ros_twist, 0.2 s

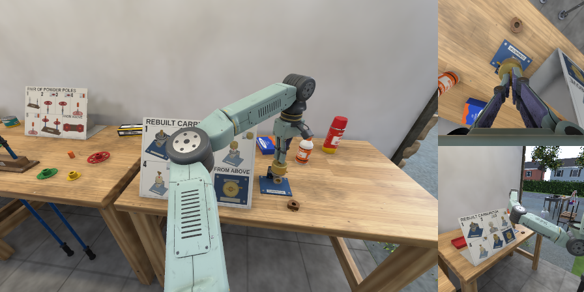R 770 -185 148, 0 0 -100, -52 85 0, 3. Base. Head 4 32. Camera 246 6 513, 85 6 -53, 7 -100 0

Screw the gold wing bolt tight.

twist: {linear: {x: 0.000, y: 0.000, z: 0.000}, angular: {x: 0.00, y: 0.00, z: -2.05}}
gripper: {position: 0.000}
cmd_vel: {linear: {x: 0.000, y: 0.000}, angular: {z: 0.00}}
head: {pan: 0.00, tilt: 0.00}
